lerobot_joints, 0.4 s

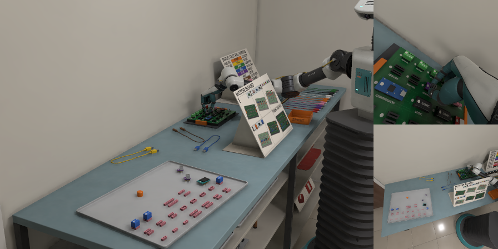R joints 20 57 80 28 -71 47, 472 -665 48, 3 -2 -100, 60 -80 3, 3, tips 15 34 124, 16 58 125, 7 45 63, -10 43 56, -22 42 51. Torso joints 280. Base. Camera 1507 1365 722, -39 -87 -31, -91 41 0
{"j1.pos": 20.1, "j2.pos": 57.0, "j3.pos": 79.8, "j4.pos": 27.6, "j5.pos": -71.2, "j6.pos": 47.2, "grip.pos": 3, "thumb_x.pos": 15.2, "thumb_y.pos": 33.7, "thumb_z.pos": 124.3, "index_x.pos": 15.8, "index_y.pos": 58.3, "index_z.pos": 125.4, "middle_x.pos": 6.8, "middle_y.pos": 44.9, "middle_z.pos": 63.0, "ring_x.pos": -9.9, "ring_y.pos": 43.0, "ring_z.pos": 55.6, "little_x.pos": -21.8, "little_y.pos": 41.7, "little_z.pos": 50.6, "t1.pos": 280.3, "forward.pos": 0.0, "left.pos": 0.0, "turn_left.pos": 0.0}

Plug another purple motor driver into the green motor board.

{"j1.pos": 20.8, "j2.pos": 57.8, "j3.pos": 80.6, "j4.pos": 28.4, "j5.pos": -72.7, "j6.pos": 47.0, "grip.pos": 9, "thumb_x.pos": 15.2, "thumb_y.pos": 29.7, "thumb_z.pos": 124.3, "index_x.pos": 15.6, "index_y.pos": 62.2, "index_z.pos": 125.4, "middle_x.pos": 6.8, "middle_y.pos": 44.8, "middle_z.pos": 65.0, "ring_x.pos": -9.9, "ring_y.pos": 42.0, "ring_z.pos": 56.5, "little_x.pos": -21.8, "little_y.pos": 40.7, "little_z.pos": 51.6, "t1.pos": 280.3, "forward.pos": -0.1, "left.pos": -0.1, "turn_left.pos": 0.0}
